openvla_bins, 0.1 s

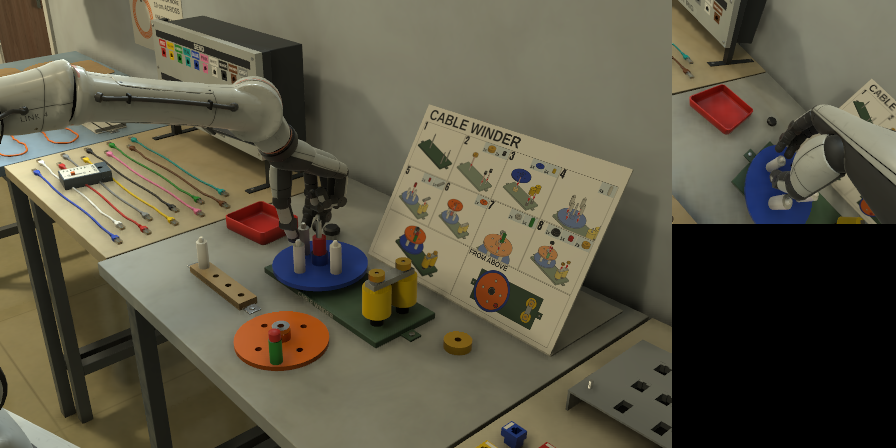R -59 3 1360, 1 89 45, 59 -36 72, 32, tips 21 40 176, 34 93 178, 9 93 177, -14 57 94, -30 55 85. Base. Camera 700, -2 -89 -45

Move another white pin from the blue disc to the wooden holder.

128 129 128 128 128 128 59 128 128 128 128 128 128 128 128 128 128 128 128 128 128 128 128 128 128
